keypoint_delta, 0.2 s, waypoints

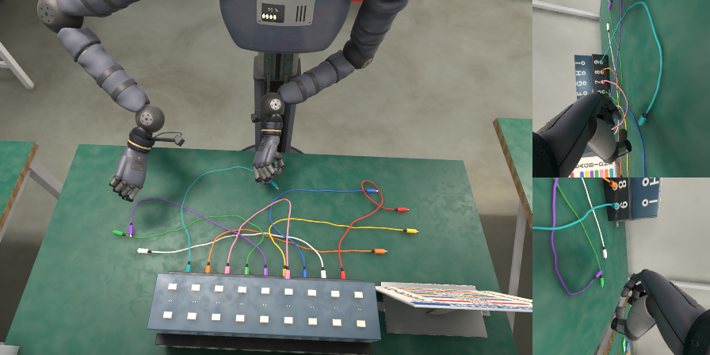R -387 850 431, -68 72 -15, 22 1 -98, 10, tips 17 29 106, 18 65 108, 7 43 74, -10 40 66, -21 39 60. L 46 909 499, 50 72 -49, 70 0 71, 9, tips 18 -29 106, 18 -64 107, 7 -43 74, -10 -40 66, -21 -39 59. Base. Camera 1760, 2 87 49, 100 -2 0

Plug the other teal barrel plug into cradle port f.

R500500500t500500501m500500500r500500499l500500500 L496523505502500504495500498t500500500i500500500m500500500r500500500l501500500 B500500500
